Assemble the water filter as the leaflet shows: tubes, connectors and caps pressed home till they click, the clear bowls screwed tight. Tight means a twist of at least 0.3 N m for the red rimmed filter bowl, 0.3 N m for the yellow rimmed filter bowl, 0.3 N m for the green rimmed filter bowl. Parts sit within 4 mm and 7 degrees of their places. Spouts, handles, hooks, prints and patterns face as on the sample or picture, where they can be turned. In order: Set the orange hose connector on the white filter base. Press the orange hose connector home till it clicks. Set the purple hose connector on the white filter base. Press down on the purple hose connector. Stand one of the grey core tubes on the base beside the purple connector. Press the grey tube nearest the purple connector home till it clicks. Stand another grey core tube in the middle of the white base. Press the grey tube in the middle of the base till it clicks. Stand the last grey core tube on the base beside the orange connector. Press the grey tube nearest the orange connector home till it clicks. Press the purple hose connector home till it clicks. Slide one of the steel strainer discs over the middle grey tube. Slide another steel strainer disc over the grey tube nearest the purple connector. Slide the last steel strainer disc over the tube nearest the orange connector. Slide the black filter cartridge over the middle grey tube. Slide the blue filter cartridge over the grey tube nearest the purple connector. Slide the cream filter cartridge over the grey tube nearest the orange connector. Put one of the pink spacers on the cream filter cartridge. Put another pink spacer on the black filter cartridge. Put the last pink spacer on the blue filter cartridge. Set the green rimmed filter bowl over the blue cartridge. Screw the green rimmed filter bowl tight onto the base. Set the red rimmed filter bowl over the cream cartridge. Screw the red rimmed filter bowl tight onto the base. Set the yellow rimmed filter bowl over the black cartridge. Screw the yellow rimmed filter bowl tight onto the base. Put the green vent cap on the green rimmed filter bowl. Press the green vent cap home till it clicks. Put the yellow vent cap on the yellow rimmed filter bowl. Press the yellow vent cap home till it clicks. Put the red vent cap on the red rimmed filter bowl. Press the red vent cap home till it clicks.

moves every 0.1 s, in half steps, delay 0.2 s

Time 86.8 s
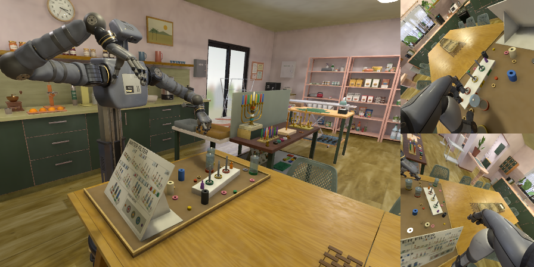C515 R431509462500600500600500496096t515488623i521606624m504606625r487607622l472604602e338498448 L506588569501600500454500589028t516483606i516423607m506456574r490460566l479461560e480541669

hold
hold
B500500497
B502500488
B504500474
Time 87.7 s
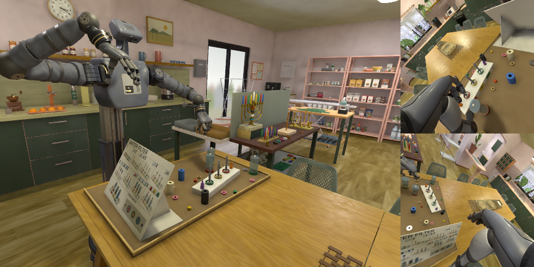C515 R424508458500600499599500489096t515488623i521606624m504606625r487607622l472604602e331498450 L506587561500600500460500592028t516483606i516423607m506456574r490460566l479461560e487539663

B511499427
R496500501 B512499424
L500500500 B512499424
B511499425
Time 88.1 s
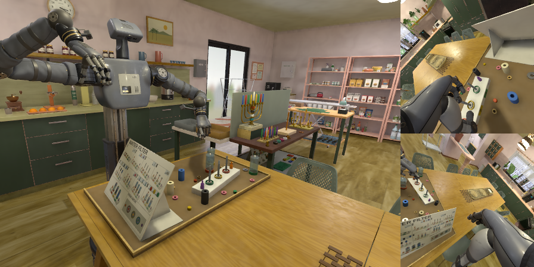C515 R401508448500600500595500470096t515488623i521606624m504606625r487607622l472604602e308498460 L502588533501600500480500598028t516483606i516423607m506456574r490460566l479461560e503539637

B510499430
B510499436
B509499446
B507500457
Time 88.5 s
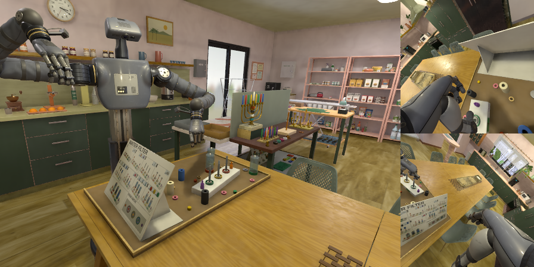C515 R374509443500600500586500449096t515488623i521606624m504606625r487607622l472604602e286498475 L491588504500600500502500600028t516483606i516423607m506456574r490460566l479461560e516539605

R504500501 L503500501 B504500469
L503500503 B502500481
hold
R503498501 L502500506500498500500
